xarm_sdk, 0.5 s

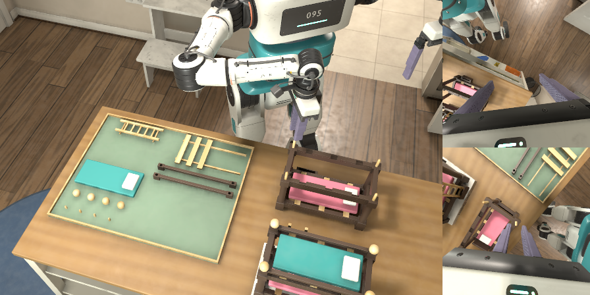R 413 -146 240, 1 0 -100, -99 12 -1, 29. L 380 280 333, 0 0 -100, 0 100 0, 128. Base. Camera 1118 -606 1235, -57 19 -80, 31 95 0
right.set_servo_cartesian([413.0, -146.1, 239.7, -179.5, 0.0, -96.7])
right.set_gripper_position(191)
left.set_servo_cartesian([380.4, 280.0, 333.4, -179.9, 0.0, -180.0])
left.set_gripper_position(850)
base.move(0.0, 0.0, 0.0)

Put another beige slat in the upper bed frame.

right.set_servo_cartesian([354.9, -231.4, 210.2, -180.0, -0.1, -74.4])
left.set_servo_cartesian([380.3, 280.0, 333.5, -180.0, 0.0, -180.0])
base.move(0.1, 0.0, 0.0)
